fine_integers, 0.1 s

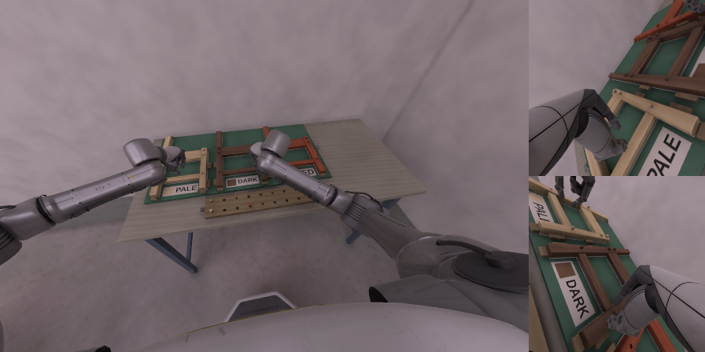R 667 -86 72, 11 -12 -99, 88 47 4, 10, tips 16 32 134, 16 69 135, 7 47 80, -11 44 72. L 702 255 74, 10 14 -98, -92 39 -4, 10, tips 15 -32 134, 16 -68 135, 7 -47 80, -11 -43 71. Base. Camera 133 -12 639, 63 -11 -77, -17 -98 0
66700,-8622,7225,15332,25620,-735,975,1556,3230,13403,1639,6915,13510,699,4735,7984,-1081,4353,7169,70239,25508,7386,-16496,24738,907,965,1545,-3183,13439,1638,-6845,13545,710,-4690,8035,-1098,-4307,7143,0,0,0

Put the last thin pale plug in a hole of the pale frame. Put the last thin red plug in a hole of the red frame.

61682,-8218,6896,13816,26036,-1141,964,1529,3177,13400,1625,6884,13505,690,4737,7995,-1080,4352,7178,65942,21930,7025,-14553,25545,1074,1011,1506,-3102,13435,1662,-6882,13594,686,-4702,7998,-1100,-4306,7152,-7,1,0
